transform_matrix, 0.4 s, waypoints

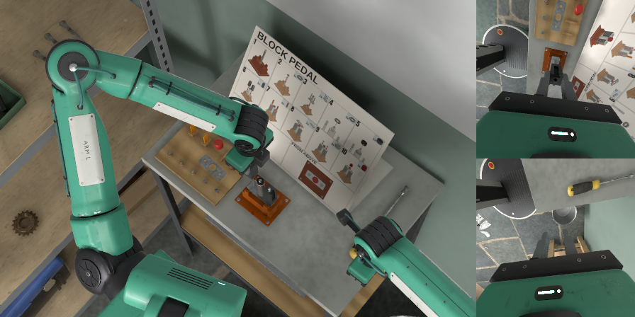R 426 -145 203, -1 1 -100, 100 0 -1, 29. L 455 212 192, 0 5 -100, 100 3 0, 24. Base. Camera -24 -319 1857, 26 31 -91, 65 -75 -7
right matrix: -0.002 1.000 -0.013 0.426 1.000 0.002 0.009 -0.145 0.009 -0.013 -1.000 0.203; gripper: 0.029
left matrix: -0.026 1.000 -0.003 0.455 0.998 0.026 0.052 0.212 0.052 -0.001 -0.999 0.192; gripper: 0.024
base: 0.000 0.000 0.000

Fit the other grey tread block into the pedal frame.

right matrix: -0.002 1.000 -0.012 0.426 1.000 0.002 0.008 -0.143 0.008 -0.012 -1.000 0.203
left matrix: -0.026 1.000 -0.002 0.455 0.998 0.026 0.052 0.212 0.052 -0.001 -0.999 0.178; gripper: 0.000
